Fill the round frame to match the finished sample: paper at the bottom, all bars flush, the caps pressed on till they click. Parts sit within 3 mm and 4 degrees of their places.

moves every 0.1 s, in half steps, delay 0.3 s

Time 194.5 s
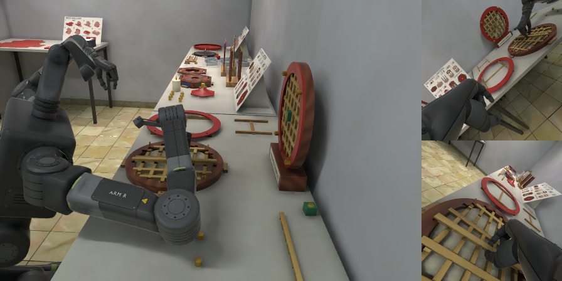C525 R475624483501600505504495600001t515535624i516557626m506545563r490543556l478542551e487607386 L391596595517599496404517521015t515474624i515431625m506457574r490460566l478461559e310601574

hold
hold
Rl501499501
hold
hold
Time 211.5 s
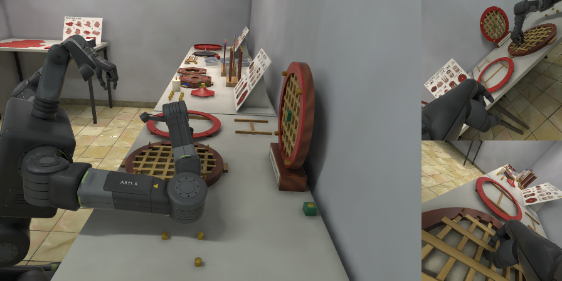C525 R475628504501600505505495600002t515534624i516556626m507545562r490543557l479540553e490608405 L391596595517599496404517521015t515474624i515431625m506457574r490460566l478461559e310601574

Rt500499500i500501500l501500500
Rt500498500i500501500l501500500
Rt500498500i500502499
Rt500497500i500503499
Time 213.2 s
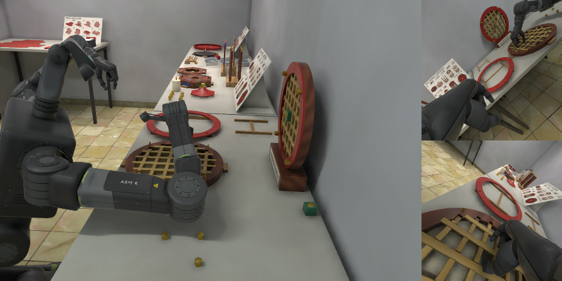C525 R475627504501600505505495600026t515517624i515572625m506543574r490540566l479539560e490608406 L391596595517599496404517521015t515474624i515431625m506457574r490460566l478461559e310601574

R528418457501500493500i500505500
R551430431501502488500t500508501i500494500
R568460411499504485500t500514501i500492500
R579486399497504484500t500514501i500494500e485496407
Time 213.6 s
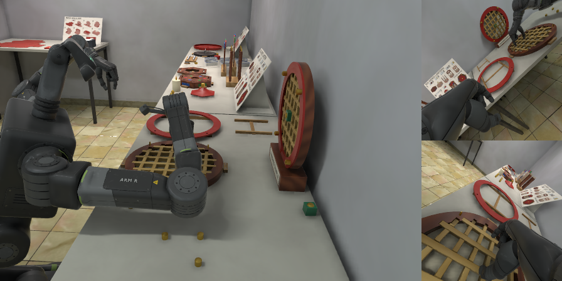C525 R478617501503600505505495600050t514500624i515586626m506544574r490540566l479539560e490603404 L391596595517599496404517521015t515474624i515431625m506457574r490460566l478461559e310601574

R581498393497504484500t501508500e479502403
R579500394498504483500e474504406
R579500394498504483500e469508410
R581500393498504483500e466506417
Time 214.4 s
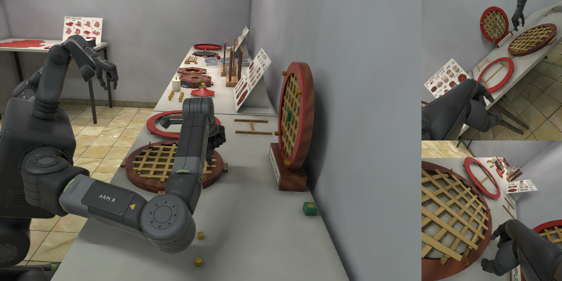C525 R509612463524597503509495599030t515516625i515578626m506544574r490540566l479539560e482603371 L391596595517599496404517521015t515474624i515431625m506457574r490460566l478461559e310601574

R603500416497502486500
R611498426498502487500
R615498435499502489500e508496512
R618498446e519492529
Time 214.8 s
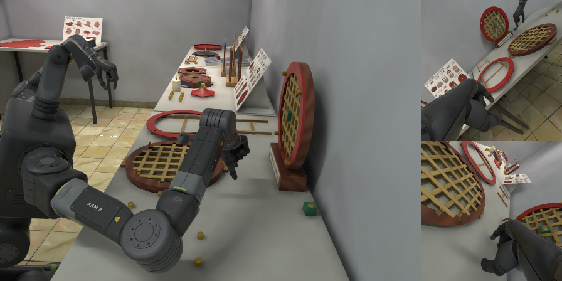C525 R528613446534594501511495599030t515516625i515578626m506544574r490540566l479539560e477604362 L391596595517599496404517521015t515474624i515431625m506457574r490460566l478461559e310601574

R625498454499502494500
R625500461
R624502466499502494500
R606512470
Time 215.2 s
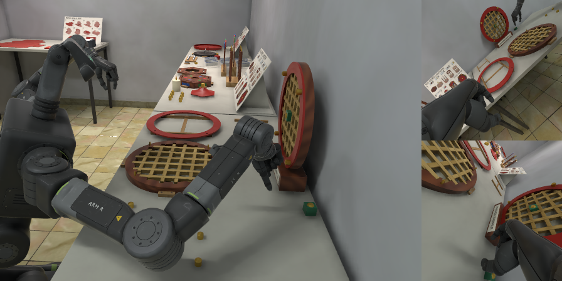C525 R551613435538592501512494599030t515516625i515578626m506544574r490540566l479539560e480603367 L392596595517599496404517521015t515474624i515431625m506457574r490460566l478461559e310601574

R574532479
R543540488
R520532495
R506516499
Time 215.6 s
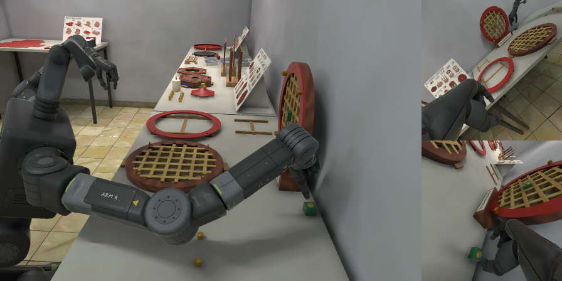C525 R572616429540592501512494599030t515516625i515578626m506544574r490540566l479539560e486600381 L392596595517599496404517521015t515474624i515431625m506457574r490460566l478461559e310601574

R498506501499500498500
hold
hold
hold
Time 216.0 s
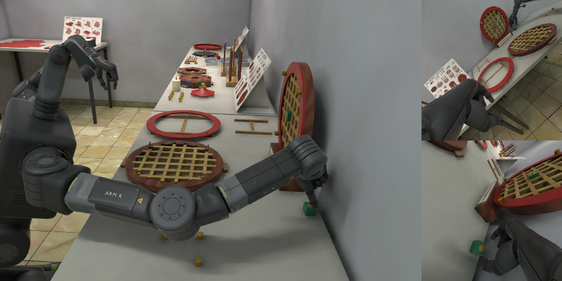C525 R575621429540591500512495599030t515516625i515578626m506544574r490540566l479539560e487602382 L392596595517599496404517521015t515474624i515431625m506457574r490460566l478461559e310601574

hold
hold
R498498501
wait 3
R498512501500488500500i500497500
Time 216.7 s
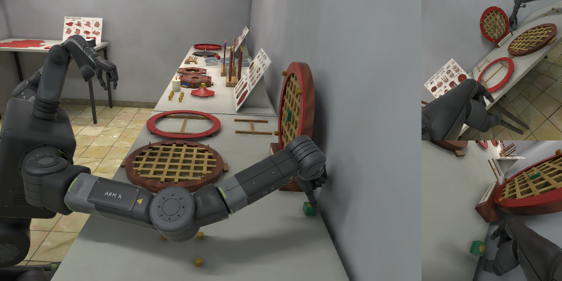C525 R575621429541591500512495599030t515516625i515578626m506544574r490540566l479539560e487602382 L392596595517599496404517521015t515474624i515431625m506457574r490460566l478461559e310601574

R498526501500476500500t499503500i500494500
R498532501500478500500
R499526498t500504500i500494500
R497516499t500505500i500494500
R497508499i500494500
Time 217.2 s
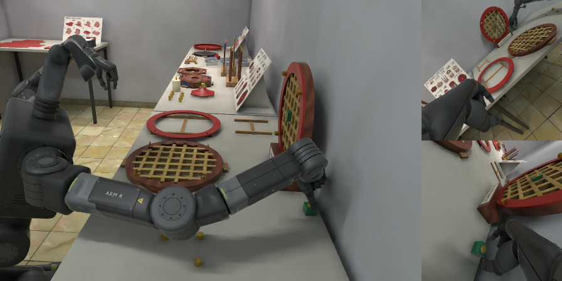C525 R575624430541591504503495600027t515517625i515575626m506544574r490540566l479539560e487603385 L391596595517599496404517521015t515474624i515431625m506457574r490460566l478461559e310601574

Rt500505500i500494500
R499500498t500505500i500494500
Rt500505500i500494500
Rt500502499i500497499
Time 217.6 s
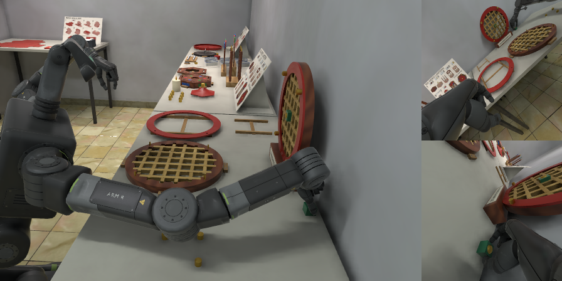C525 R575627430541591505501495600018t515523625i515567626m506543574r490540566l479539560e487604384 L392596595517599496404517521015t515474624i515431625m506457574r490460566l478461559e310601574

Rt501506499i501493498m500500499r500500499l500500499
Rt501510497i502489496m500500497r500500497l500500497
Rt501511498l501500497
Rt501512497i502489497m500500497r500500497
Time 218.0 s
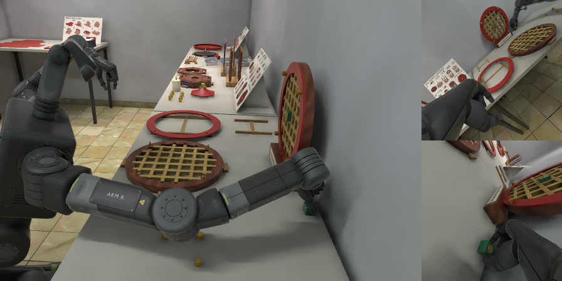C525 R575627430541591504501495600015t515524625i515565626m506544574r490540566l479539560e487604384 L391596595517599496404517521015t515474624i515431625m506457574r490460566l478461559e310601574

Rm500500497r500500497l501501497
Rm500500497
Rt501511498m500500497r500500497
R497484499i501489497m500500497r500501497l500500498
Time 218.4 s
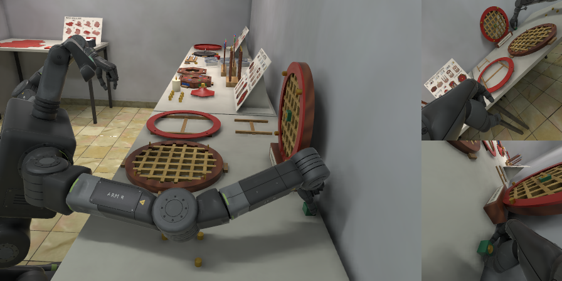C525 R575628430541591504501495600014t515525624i516564625m506544570r490540562l479539556e487604384 L392596595517599496404517521015t515474624i515431625m506457574r490460566l478461559e310601574

R497460499
R483432502m500500497r500501497l500500498
R455416509e490474471
R425430515m500500497r500501498l500501498
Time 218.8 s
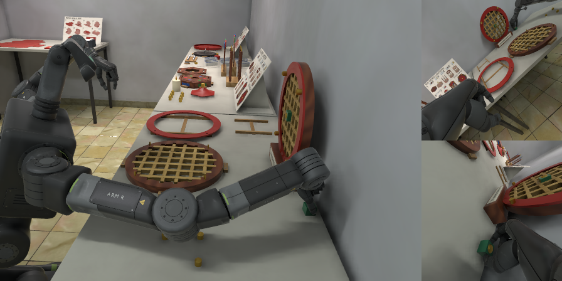C525 R575625430540591504501495600014t515525624i515564625m506544567r490540559l479540553e487603385 L392596595517599496404517521015t515474624i515431625m506457574r490460566l478461559e310601574

R399460521
R383488524
R375498528m500501499r499502499l500501499
R375498532
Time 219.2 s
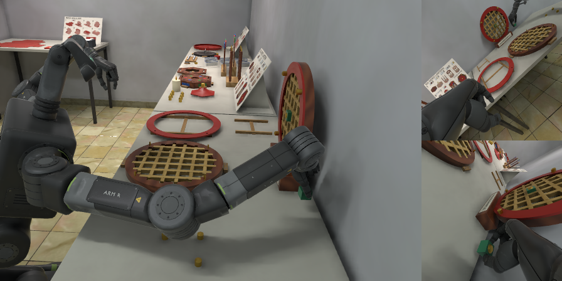C525 R565613432541591504501495600014t515525624i515564625m506544564r490541557l478540552e484601375 L391596595517599496404517521015t515474624i515431625m506457574r490460566l478461559e310601574

R378498538e465502446
R381500548501500502500
R384500555
R390500561
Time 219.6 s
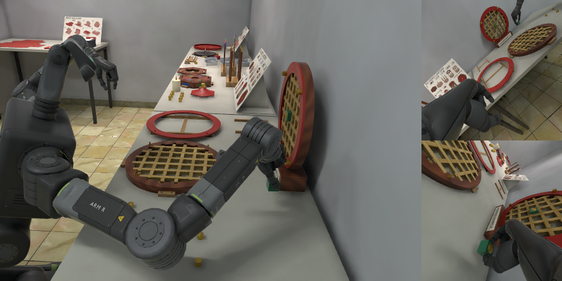C525 R542612437541591504501495600015t515525624i515564625m507545563r490543556l478542551e477604362 L391596595517599496404517521015t515474624i515431625m506457574r490460566l478461559e310601574

R393500568
R398498574501502502500
R404498581
R407496583e536492556
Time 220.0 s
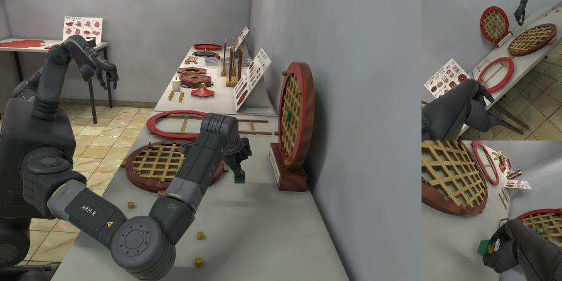C525 R520612447541591504501495600015t515525624i515564625m507545563r490543556l478542550e475604359 L391596595517599496404517521015t515474624i515431625m506457574r490460566l478461559e310601574

R408498585e540488567
R406496586e542486580
R408498585e541486591
R408500585
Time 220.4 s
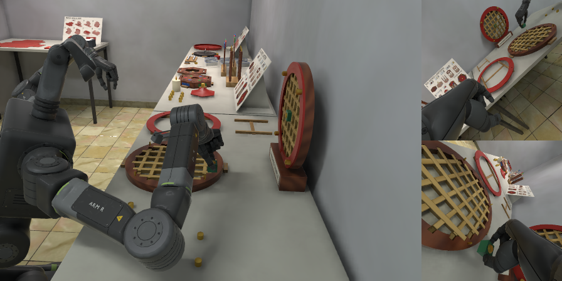C525 R500612465541591504502495600015t515525624i515564625m507545563r490543556l478542550e481603370 L392596595517599496404517521015t515474624i515431625m506457574r490460566l478461559e310601574

R409504583500502500500
R421516570
R446532549
R470540526503500501500
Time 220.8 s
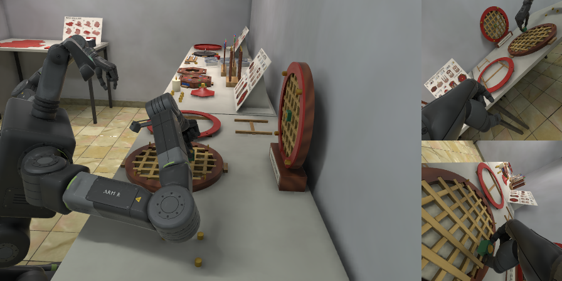C525 R484613479541591503502495600015t515525624i515564625m507545563r490543556l478542550e488600389 L391596595517599496404517521015t515474624i515431625m506457574r490460566l478461559e310601574

R488532508
R496514500
hold
R499500498
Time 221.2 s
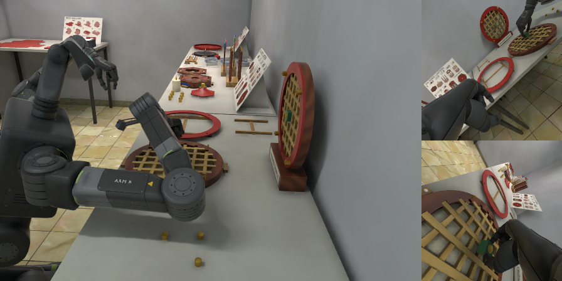C525 R474619488540591503503495600015t515525624i515564625m507545563r490543556l478542550e490602398 L391596595517599496404517521015t515474624i515431625m506457574r490460566l478461559e310601574

hold
hold
hold
hold
R500498496
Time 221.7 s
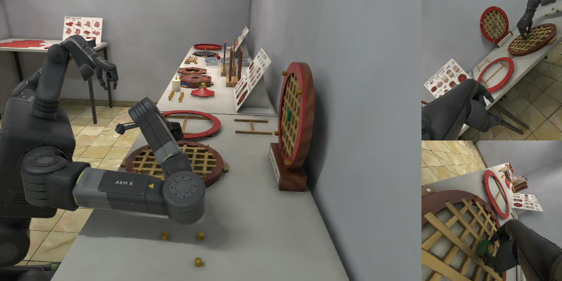C525 R474620489540591504503495600015t515525624i515564625m507545563r490543556l478542550e490603397 L391596595517599496404517521015t515474624i515431625m506457574r490460566l478461559e310601574

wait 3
Rl501500502
hold
hold
Rl501499501
hold
hold
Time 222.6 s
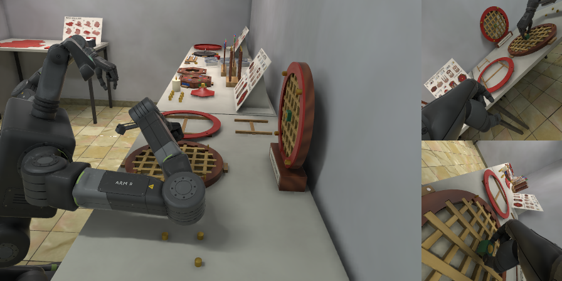C525 R474620488540591504503495600015t515525624i515564625m507545563r490543556l479541552e490603397 L391596595517599496404517521015t515474624i515431625m506457574r490460566l478461559e310601574

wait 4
R500500496
R499502494500502500500
R499506494
R498508496
R499510498
R499510498
R499512498
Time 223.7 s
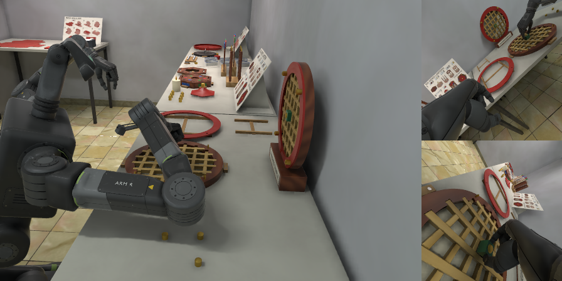C525 R474621488540591503504495600015t515525624i515564625m507545563r490543556l479541552e490603397 L391596595517599496404517521015t515474624i515431625m506457574r490460566l478461559e310601574

R499496498
hold
hold
hold
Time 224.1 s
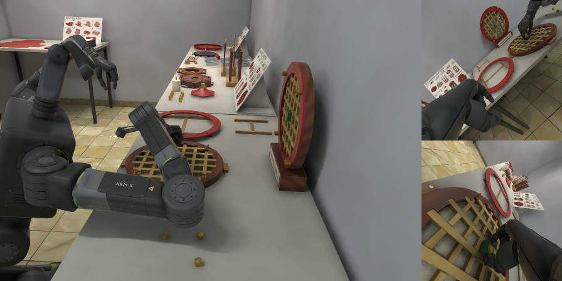C525 R474624488540591503504495600015t515525624i515564625m507545563r490543556l479541552e490605396 L392596595517599496404517521015t515474624i515431625m506457574r490460566l478461559e310601574

hold
hold
hold
R497498499502498499500
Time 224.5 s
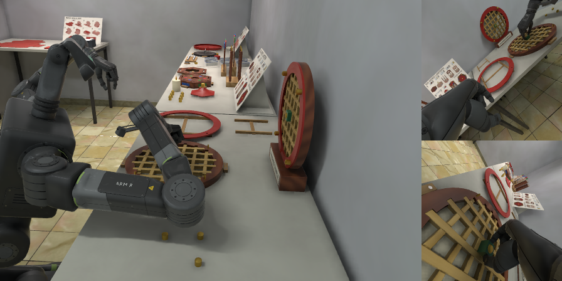C525 R475622488540591503504495600015t515525624i515564625m507545563r490543556l479541552e490604397 L391596595517599496404517521015t515474624i515431625m506457574r490460566l478461559e310601574

R497500499
hold
R500502500
R502500499500502500500
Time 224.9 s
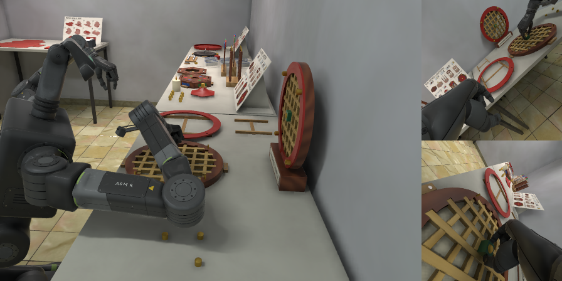C525 R474622488541591504503494600015t515525624i515564625m507545563r490543556l479541552e490604396 L391596595517599496404517521015t515474624i515431625m506457574r490460566l478461559e310601574

R503500496
R499500494500500500500
R497500495500498500500
hold
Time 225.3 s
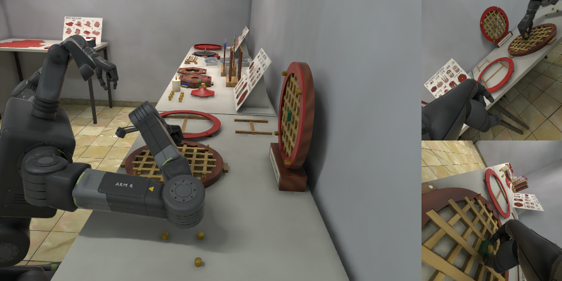C525 R475623488541591504504494600015t515525625i515564625m507545563r490543556l479541552e490604396 L391596595517599496404517521015t515474624i515431625m506457574r490460566l478461559e310601574

R497500499
R497502499
R499504498
hold
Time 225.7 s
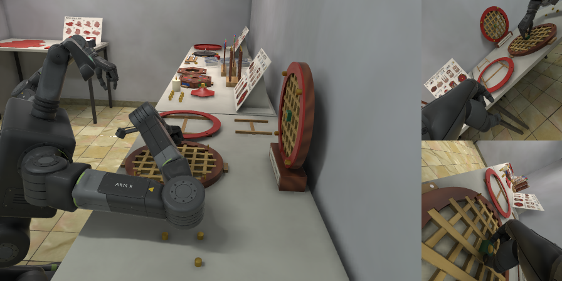C525 R474623488541591504503494600015t515525624i515564625m507545563r490543556l479541552e490605396 L391596595517599496404517521015t515474624i515431625m506457574r490460566l478461559e310601574

R499500498
hold
hold
Rt501510498i502490497l500499501 L514504482501512502500t500502500i500499500
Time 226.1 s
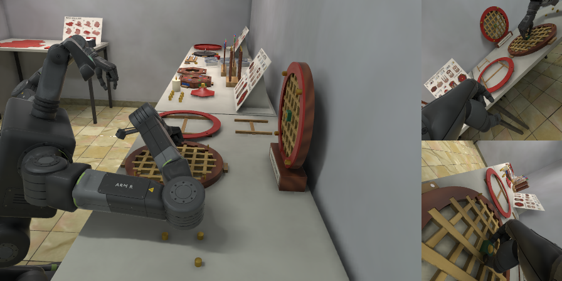C525 R475624488541591504503494600015t515525624i515564625m507545563r490543556l479541552e490605396 L391596595517599496404517521015t515474624i515431625m506457574r490460566l478461559e310601574

Rt501505499i501496499 L531512463504526505500t500507500i500494500
Rt500499500i500501500l500501500 L553522440506544508500t500511500i500489500
Rl500501500 L565528428507556510500
Rt500498500i500501500 L570532421507562510500t500506500
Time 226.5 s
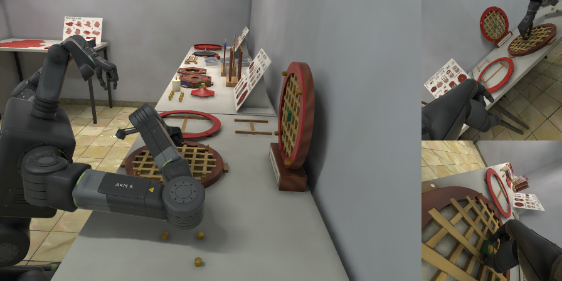C525 R474624488541591504503494600015t515525624i515564625m507545563r490543556l478540553e490605396 L394597592515599496405516528018t515477625i515430625m506457574r490460566l478461559e312600575

R499496498t500498500i500502500 L571532418508562507500
R499494498t500496500i500504500l501500500 L571532418508560507500
R499488498t500492500i500510500m500499505r500498504l501499503 L571532418507560510500
R497470499499498503500t500491500i500512500m500499506r500499503l501499504 L561526430506552508500
